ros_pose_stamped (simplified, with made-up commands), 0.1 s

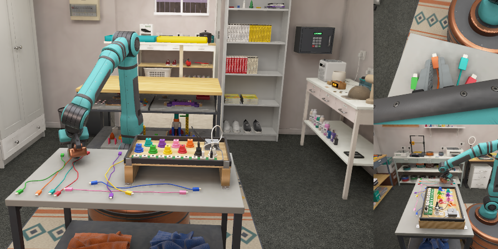R 510 -5 17, -38 -46 -80, -77 63 0, 12. Camera 1610 1023 568, -87 -39 -29, -42 91 2
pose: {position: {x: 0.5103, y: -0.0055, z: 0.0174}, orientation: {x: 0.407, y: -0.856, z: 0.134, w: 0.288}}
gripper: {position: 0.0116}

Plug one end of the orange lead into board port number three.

pose: {position: {x: 0.5104, y: -0.0046, z: 0.0273}, orientation: {x: 0.407, y: -0.858, z: 0.132, w: 0.285}}
gripper: {position: 0.0000}
